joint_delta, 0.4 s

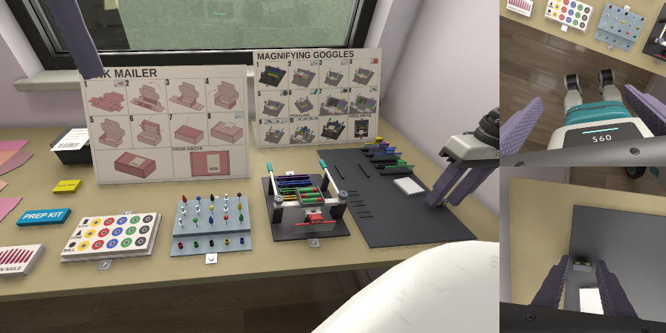R joints 74 125 -79 108 -82 85 13, 178 -612 27, 0 0 -100, 50 87 0, 42. L joints 156 11 -104 75 -27 107 -114, 304 27 386, 0 0 -100, 0 -100 0, 128. Torso joints 220. Base. Head -33 40. Camera 141 -47 415, 64 -42 -64, -55 -84 0

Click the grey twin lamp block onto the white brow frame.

R499500492501498491500460 B500500500 E500500
